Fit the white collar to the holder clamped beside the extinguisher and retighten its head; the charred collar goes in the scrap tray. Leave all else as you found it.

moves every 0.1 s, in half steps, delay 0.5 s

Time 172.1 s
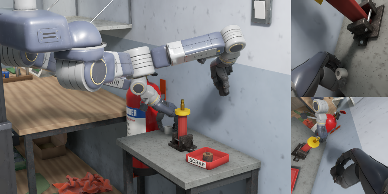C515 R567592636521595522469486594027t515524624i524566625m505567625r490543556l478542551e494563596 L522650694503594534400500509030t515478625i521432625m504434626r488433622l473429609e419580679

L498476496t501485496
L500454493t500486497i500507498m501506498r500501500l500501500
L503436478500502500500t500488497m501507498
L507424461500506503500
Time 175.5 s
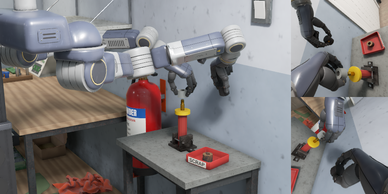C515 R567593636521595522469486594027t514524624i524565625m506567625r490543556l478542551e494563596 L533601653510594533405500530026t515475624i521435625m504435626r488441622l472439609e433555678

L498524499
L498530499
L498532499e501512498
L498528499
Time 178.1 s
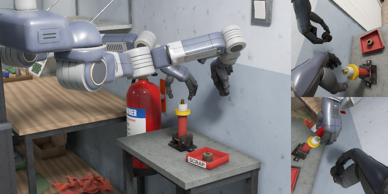C515 R567593636521595522469486594027t514524624i524565625m507567625r490543556l478542551e494563596 L530602655510595531403502525056t515489624i521418625m504418625r488418621l473416609e426556682

R407506550483502517500 L409470556489468485500e397518497
R409506546484502516500 L412474556491468484500e398522489
R421508540487500515500 L417482552494470484500e405528482
R438508533489500512500 L425484545496472485500e418524477
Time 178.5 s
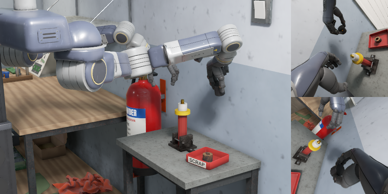C515 R560593640517597517470488595027t514524624i524565625m507567625r490543556l478542551e488563598 L511592668514596524401514503056t515489624i521418625m504418625r488417622l472415609e403556687

R463518518493500507500 L443488533496478488500e437518478
R484522506498500503500 L463490521497486493500
R497522498 L481496509500494497500
R500514497
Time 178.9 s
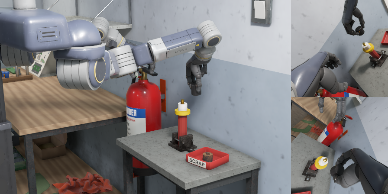C515 R540595650505600505472497596027t514524624i524565625m507567625r490543556l478542551e477563602 L492586680521595521406526477056t515489624i521418625m504418625r488417622l472415609e380561685

R500510497
R500508497
R500508497
R500508497
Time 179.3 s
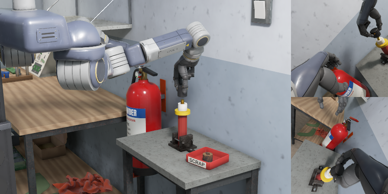C515 R533599654500600500472500596027t514524624i524565625m507567625r490543556l478542551e475565602 L481584688526594522413532464056t515489624i521418625m504418625r488417622l472415609e370564681

hold
R498502496500502500500
R497502498500518500500
R498500499500538500500t504521494
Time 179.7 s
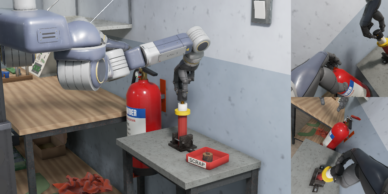C515 R533602654500600500472500596027t514524624i524565625m507567625r490543556l478542551e475566602 L481584688526594522413533464056t515489624i521418625m504418625r488417622l472415609e369564681

R498500499500554500500e446510504
R498502499500562500500
R498502499500566500500
R498500499500568500500
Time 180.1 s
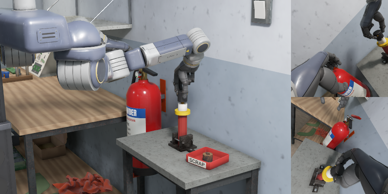C515 R533603654500600500475500597027t514524624i524565625m507567625r490543556l478542551e473567602 L481584688526594523413533464056t515489624i521418625m504418625r488417622l472415609e369564681

R498502499500568500500e447512495
R498502499500566500500
R498500499500566500500
R500500500500566500500
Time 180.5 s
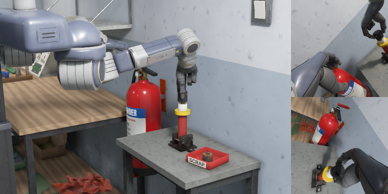C515 R533603654500600500515500599027t515524624i524565625m507567625r490543556l478542551e461570602 L481584688526594523413533464056t515489624i521418625m504418625r488417622l472415609e369564681

R500502500500568500500
R500500500501568498500
R500500500501566498500
R500502500500566500500e510496502
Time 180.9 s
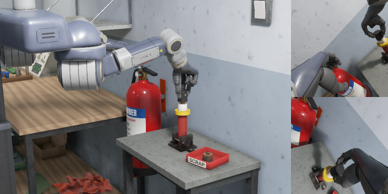C515 R533603655500600500561500580027t515524624i524565625m507567625r490543556l478542551e452573601 L481584688526594522413533464056t515489624i521418625m504418625r488417622l472415609e370564681

R500502500500568500500
R501500498500566500500
R501500498500558500500
R501500498500548500500
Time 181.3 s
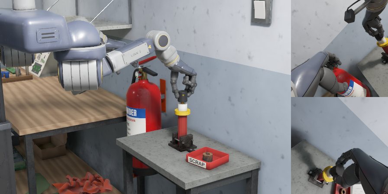C515 R534603655500600500591500541027t514524624i524565625m507567625r490543556l478542551e450575600 L481584688526594523413533464056t515489624i521418625m504418625r488417622l472415609e370564681

R501494498500528500500 L500498497
R500490500500510500500t505521494m499489496
R500490500
hold
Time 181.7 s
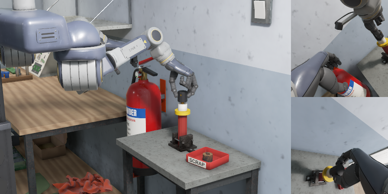C515 R534603654500600500600500493027t514524624i523565625m507567625r490543556l478542551e455572601 L481584688526594523413533464056t515489624i521418625m504418625r488417622l472415609e370564681

hold
hold
Rt504516496i499493498m499492497
Rt501506499i500498499m500497499
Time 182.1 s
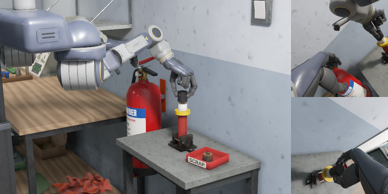C515 R534603654500600499597500476027t514524624i523565625m507567625r490543556l478542551e458571602 L481584688526594522413533464056t515489624i521418625m504418625r488417622l472415609e370564681

Rt500499500i500501500m500501500
Rt500498500i500502500m501502500
Rt500497500i500503500m500503500
Rt500496500i500504500m500504500
Rt500489500i500513500m500512499r500500503l500498503
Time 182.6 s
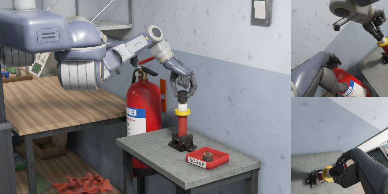C515 R534603654500600499597500476028t515524624i523566625m506567626r490543556l478542551e458571602 L481584688526594523413533464056t515489624i521418625m504418625r488417622l472415609e369564681

Rt501485500i500518500m500517499r500499504
Rt501488500r500498507l501498506
Rr500499504l500499503
Rm500502500r500501504
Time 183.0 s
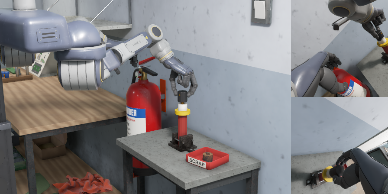C515 R534602655500600499597500476033t514521624i524568625m506570626r490543556l478542551e458570602 L481584688526594522413533464056t515489624i521418625m504418625r488417622l472415609e369564681

Rr500500502l500500502
hold
R504500498r500499502
R509502501l500500502
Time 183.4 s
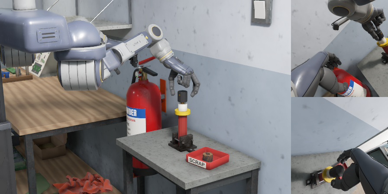C515 R534602655500600499597500476064t515507625i524586625m506587625r490541561l479540555e458570602 L481584688526594522413533464056t515489624i521418625m504418625r488417622l472415609e370564681

R528500505500496500500
R549496507500490500500r500499501e538478502
R552496502503486500500l501500501e538484505
R545498495503486500500e529496501
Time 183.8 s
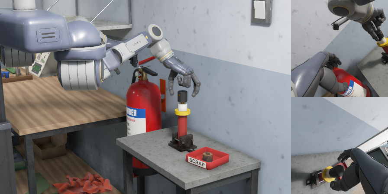C515 R534602655500600499597500476066t515506624i524587625m506588625r490541564l478540558e459570602 L481584688526594522413533464056t515489624i521418625m504418625r488417622l472415609e370564681

R538498485501486498500t498505500
R528500478500484500500t495507500
R514500473500482500500t492506500
R502500470500482500500t489503500
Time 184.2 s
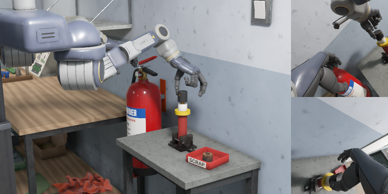C515 R542602657500600500598500483070t517502624i524587625m506587625r490540566l478540559e465567603 L481584688526594522413533464056t515489624i521418625m504418625r488417622l472415609e370564681

R487502474498480499500t490499499
R474502482498478499500t493496499
R467502494500478500500t497494499
R467502506500476500500t500492500
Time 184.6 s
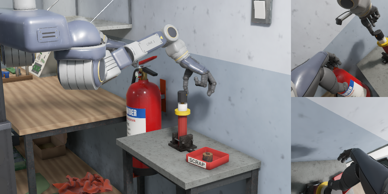C515 R549602655500600500600500494062t520510624i524587625m506587625r490540566l479540560e466568602 L481584688526594522413532464056t515489624i521418625m504418625r488417622l472415609e370564681

R469502517500476500500t503492500
R473500528500476500500t506493501e487494501
R482500536500476500500t509496501e498486503
R490500542503476500500t512500501
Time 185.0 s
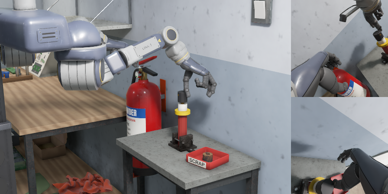C515 R545602651500600500600500509060t509512624i524587625m506587625r490540566l479540560e459572602 L481584687526594523413533464056t515489624i521418625m504418625r488417622l472415609e369564681

R505500538503476500500t514505502
R521500529501474498500t510509501
R527502517500474500500t504509501
R525500506500474500500t500510500
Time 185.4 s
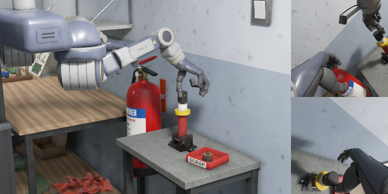C515 R540602656500600499596500527073t505499623i524587625m506587625r490540566l479540560e456571602 L481584687526594523413533464056t515489624i521418625m504418625r488417622l472415609e370564681

R522498493501472498500t497508500
R515498481501472498500t494505500
R506500475500472500500t492501500
R495502472500470500500t491496500
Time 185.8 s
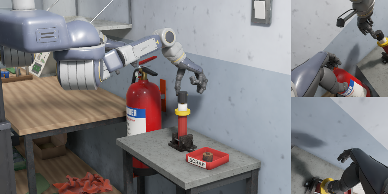C515 R543603663500600499589500545070t522502624i524587625m506587625r490540566l479540560e461569603 L481584688526594522413532464056t515489624i521418625m504418625r488417622l472415609e370564681

R481504475500470500500t491491500
R467502482502470501500t494488500e480498501
R459502493502470501500t498488500e476494500
R456502503500472500500t502489500
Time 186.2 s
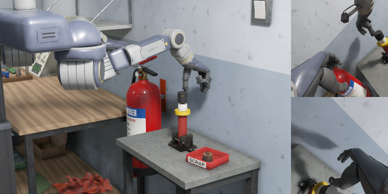C515 R546602662501600500579500562056t521516624i524587625m506587625r490540566l479540560e463568603 L481584688526594522413533464056t515489624i521418625m504418625r488417622l472415609e370564681

R457500516499472502500t506493500
R463500525499472502500t508498500
R475500532500472500500t509503501
R485500536502472501500t508507501
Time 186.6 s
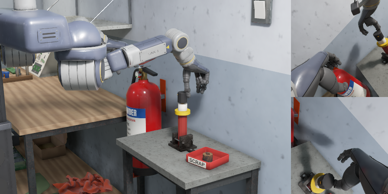C515 R542603658501600501563499577064t508508624i524587625m506587625r490540566l479540560e459567603 L481584687526594523413533464056t515489624i521418625m504418625r488417622l472415609e369564681

R502500533502472501500t503511501
R513500524500474500500t499512500
R520500509501474498500t496511500
R524500497503474500500t493507500
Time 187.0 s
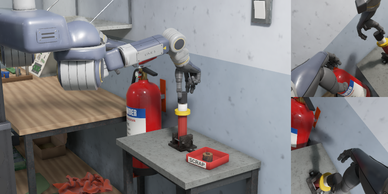C515 R534603662500600499546500589077t515495624i524587625m506587625r490540566l479540560e459566603 L481584687526594523413533464056t515489624i521418625m504418625r488417622l472415609e369564681

R520502485502474501500t491503500
R514502476500476500500t491497500
R503502468500476500500t493493500e516494499
R492502465500476500500t496490500e503494500
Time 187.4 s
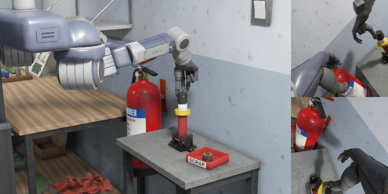C515 R535603669500600500527500596064t523508624i524587625m506587625r490540566l479540560e467564603 L481584688526594522413532464056t515489624i521418625m504418625r488417622l472415609e370564681

R479502468500478500500t500489500
R469500474500480500500t502490500
R461500485502480501500t506492500
R457500495499480502500t507496500
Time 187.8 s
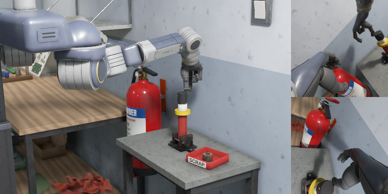C515 R539603666500600500510500600057t512515624i524587625m506587625r490540566l479540560e473562603 L481584688526594522413532464056t515489624i521418625m504418625r488417622l472415609e370564681

R461500507499482502500t508500501
R465500519502484501500t508504501
R475500529502484501500t506508501
R488502531500484500500t502512501
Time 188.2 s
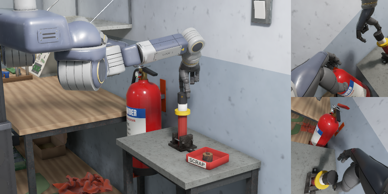C515 R534603661501600501494499600070t508502623i524587625m506587625r490540566l479540560e470563603 L481584687526594523413533464056t515489624i521418625m504418625r488417622l472415609e369564681

R506502526500486500500t497512500
R517502521500488500500t494510500
R516500519t492506500
R512498518t491501500
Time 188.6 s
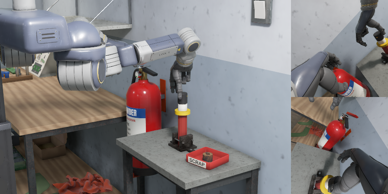C515 R527603664500600500481500598075t521497624i524587625m506587625r490540566l479540560e470563603 L481584687526594523413533464056t515489624i521418625m504418625r488417622l472415609e369564681

R502498511t494499500
Rt498496500
Rt501496500
Rt501496500
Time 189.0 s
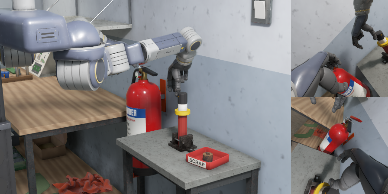C515 R529604670500600499473501596061t519511624i524587625m506587625r490540566l479540560e477561602 L481584688526594522413532464056t515489624i521418625m504418625r488417622l472415609e370564681

R502500494t501498500
R514500483
R525498471
R526498467
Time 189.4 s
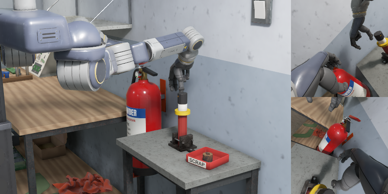C515 R529603672500600500473500596064t514508624i524587625m506587625r490540566l479540560e479560602 L481584688526594523413533464056t515489624i521418625m504418625r488417622l472415609e369564681

R522500464500500500500t500494500e507496497
R509502462t503490500
R496500463t504489500
R482500470t507491500
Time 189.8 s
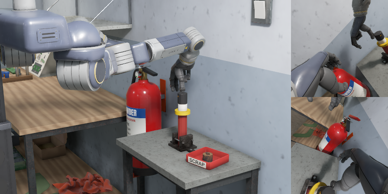C515 R532603670500600500473500596061t515511624i524587625m506587625r490540566l479540560e480561601 L481584688526594522413533464056t515489624i521418625m504418625r488417622l472415609e369564681

R473500479t507495500
R468500490t507499500
R467500499t507503500
R466498496t505505500
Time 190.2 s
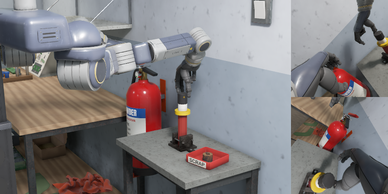C515 R535604663500600500473500596066t510506624i524587625m506587625r490540566l479540560e479561602 L481584688526594522413532464056t515489624i521418625m504418625r488417622l472415609e370564681

R471498489t502507500
R484498489t500506500
Rt497503500
hold
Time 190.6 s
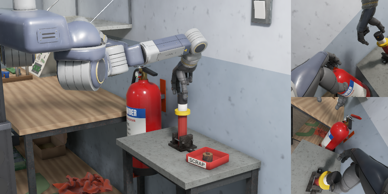C515 R530604660500600500473500596074t517498624i524587625m506587625r490540566l479540560e473562603 L481584687526594523413533464056t515489624i521418625m504418625r488417622l472415609e369564681

Rt497501500
hold
hold
R511500484t499507500i500495500m500495500
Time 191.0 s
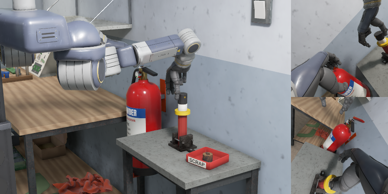C515 R526604659500600500473500596066t518506624i524587625m506587625r490540566l479540560e468563603 L481584688526594522413533464056t515489624i521418625m504418625r488417622l472415609e369564681

R523500470
R534504472t500507500i500495500m500495500
R534506482t500505500i500495500m500495500
R521506490t500504500i500495500m500495500
R508502496t500504500i500495500m500495500
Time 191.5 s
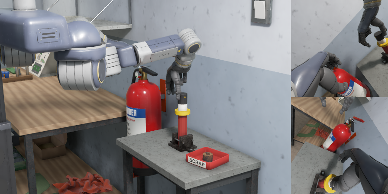C515 R526604659500600500473500596066t515507624i524587625m506587625r490540566l479540560e469563603 L481584688526594522413533464056t515489624i521418625m504418625r488417622l472415609e369564681

Ri500495500m500495500
Rt500503500i500495500m500495500
Rt500503500i500495500m500495500
Rt500503500i500495500m500495500
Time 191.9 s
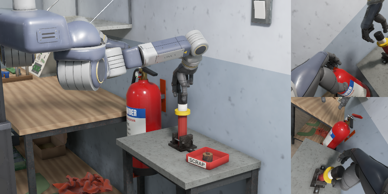C515 R533605654500600500473500596051t515514624i524580625m506581625r490540566l479540560e474564602 L481584688526594523413533464056t515489624i521418625m504418625r488417622l472415609e370564681

Rt500503500i500495500m500495500
R498498496t500503500i500495500m500495500
Rt500503500i500495500m500496500e497492500
Rt500503500i500501500m500496500
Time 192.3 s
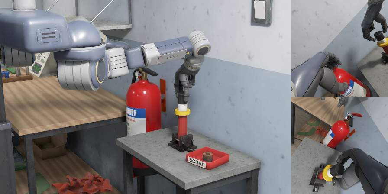C515 R534605654500600500473500596041t515518624i524574625m506575625r490540566l479540560e474564602 L481584688526594522413533464056t515489624i521418625m504418625r488417622l472415609e369564681

Rt500503500i500501500m500501500
R501498496500502500500t500506499i500495499m500497499
R500498497500518500500t502521495i499487497m500490496r500500498l500500498
R500498497500534500500t503528491i498483495m499484494r500500497
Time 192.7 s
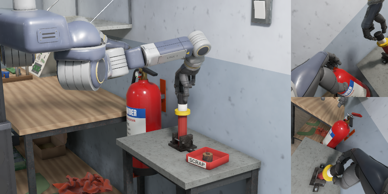C515 R534605654500600500473500596032t515521624i524569626m506569625r490540566l479540560e474563602 L481584688526594522413533464056t515489624i521418625m504418625r488417622l472415609e369564681

R500498497500548500500m499486494l501500497
R500498497501556498500t504529490i497483495m499485494r500500497
R500498497501560498500r500500497l501500498e446510501
R500498497500560500500t505529490l500500498
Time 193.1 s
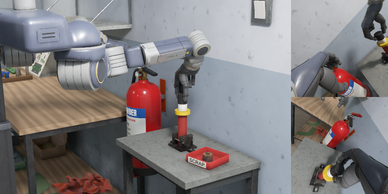C515 R534605654500600500475500597030t515524624i524569626m506568625r490540566l479540560e472563603 L481584688526594522413533464056t515489624i521418625m504418625r488417622l472415609e369564681

R500498497500554500500t507533487i498482494m500483493r500500497l500500498
R501498496500548500500t509537485i497480493m499481492l500500498
R501498496501544498500t510540483i497479493m499480491r500500497l500500498
R501498496501540498500t511539483l500501498e473504496
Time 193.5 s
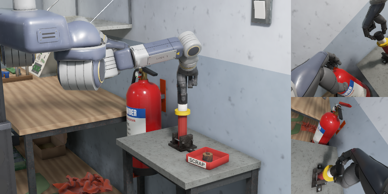C515 R534605654500600500512500599027t513525624i524567625m506566625r490540562l479540557e461566603 L481584688526594522413533464056t515489624i521418625m504418625r488417622l472415609e369564681

R502498497500532500500r499501498l500501498
R502498497500526500500t514539482i496480492m499479490
R501498496500516500500
Rt517540482r500501499l500501499
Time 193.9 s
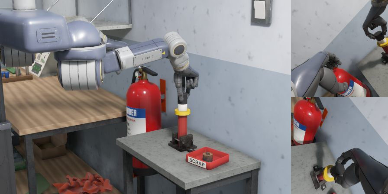C515 R533605654500600500549500587026t510525624i524566625m506567625r491540559l479540554e452569602 L481584688526594522413533464056t515489624i521418625m504418625r488417622l472415609e370564681

hold
hold
Rt510522494i498490497m499489496
R501498496498500499500t499500500i500499500m500499500r500500501l500499501
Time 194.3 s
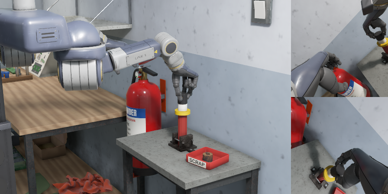C515 R533605654500600501567499575025t508525623i525564625m507567625r490540557l479541552e449570601 L481584688526594522413533464056t515489624i521418625m504418625r488417622l472415609e370564681

Rt500498500i500501500m500501500
Rt500497500i500503500m500502500
Rt501497500i500504500m500503500
R501498496t502494500i500508500m500508500r500499502l501500501
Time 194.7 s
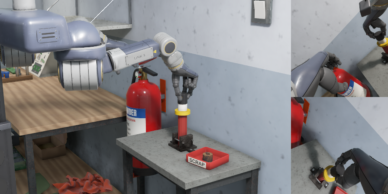C515 R533605654500600501567500574026t508525623i525564625m507567625r490541556l478542551e449569601 L481584688526594522413533464056t515489624i521418625m504418625r488417622l472415609e370564681

Rt504487501i499516500m500515500l501498503
R498494499t505486501i499517500m499516500r500499506l501499505
R497478498t505490501m499510500
R496460495502500501500i499505500l500500503
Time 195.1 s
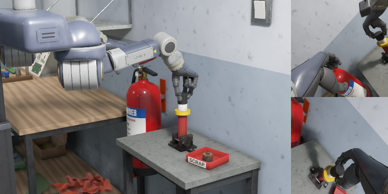C515 R534605654501600500567500574032t508522623i525568626m507569625r490541557l478541552e449570601 L481584688526594522413533464056t515489624i521418625m504418625r488417622l472415609e370564681

R491450484504500498500t502499500r500500502l500500502
R485450470508500496500r500500502l500500502
R468456444515502493500e445496488
R455466422520504489500e421508477
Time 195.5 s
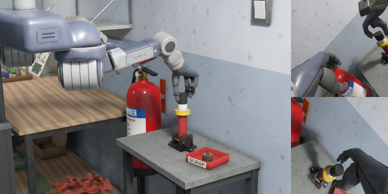C515 R534603654501600500567500574062t513508625i525585626m507586626r490540563l479539557e449569601 L481584688526594522413533464056t515489624i521418625m504418625r488417622l472415609e370564681

R450474414521504488500r500501501
R456478420520504489500
R467484438515504493500
R478490458511502495500
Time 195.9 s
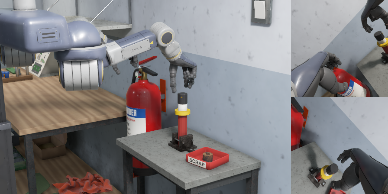C515 R530593648504600506568493573064t514507625i524586626m506586626r490540565l479539559e443566601 L481584688526594522413532464056t515489624i521418625m504418625r488417622l472415609e370564681

R488496479
R496498492
hold
hold
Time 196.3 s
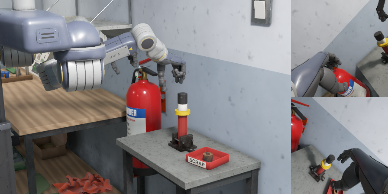C515 R521588633512597520569477569064t515507625i524586626m506586626r490540566l479539559e428571594 L481584688526594523413533464056t515489624i521418625m504418625r488417622l472415609e370564681

hold
hold
hold
hold
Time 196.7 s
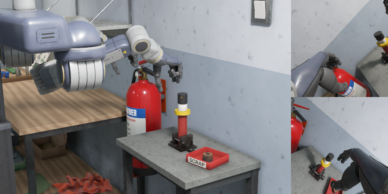C515 R520587630513597522568475568064t515507625i524586626m506586626r490540566l479539559e426572593 L481584688526594522413533464056t515489624i521418625m504418625r488417622l472415609e370564681

hold
hold
hold
hold
